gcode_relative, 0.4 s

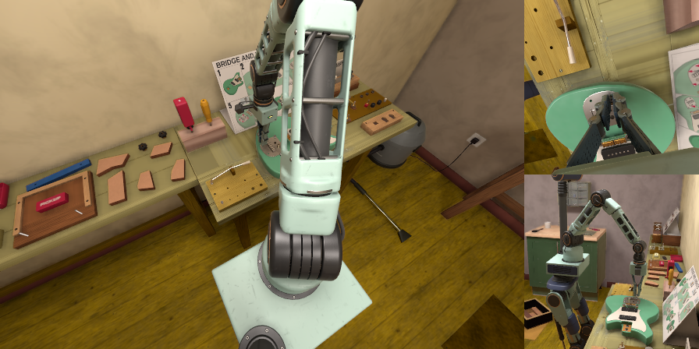R 476 -178 64, 0 0 -100, 100 0 0, 7. Base. Camera -19 101 670, 48 -27 -83, -49 -87 0

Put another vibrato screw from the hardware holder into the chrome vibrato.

G91 G1 X-1.3 Y0.1 Z-8.7 A0.0 B0.0 C0.0 S0.0
